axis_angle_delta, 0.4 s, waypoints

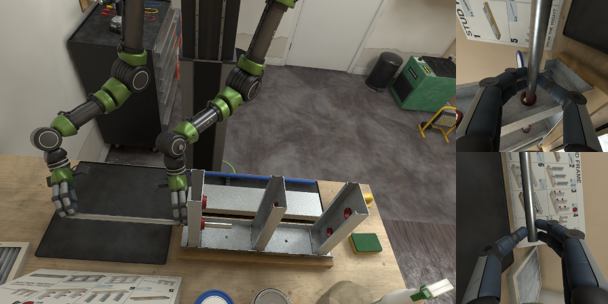R 589 -400 1019, 90 36 -26, 30 -4 95, 11, tips 0 -14 144, 12 13 146, -12 14 147. L 613 -66 1024, 92 16 -36, -37 4 -93, 12, tips 0 15 144, 12 -13 147, -12 -13 146. Base. Camera 984 -19 1801, -64 10 -76, 4 99 10

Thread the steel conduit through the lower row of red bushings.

right position: 0.0 -0.2 -0.2; rotation: 0.65 -0.66 -0.36 0.4; gripper: 0.0; thumb: 0.0 1.5 -0.6; index: 0.0 -1.3 -0.5; middle: 0.0 -1.8 -0.8
left position: 0.0 -0.1 -0.1; rotation: 0.97 -0.04 0.23 0.2; gripper: 0.0; thumb: 0.0 -1.6 -0.7; index: 0.0 1.6 -0.7; middle: 0.0 1.4 -0.6
base: 0.0 0.0 0.0
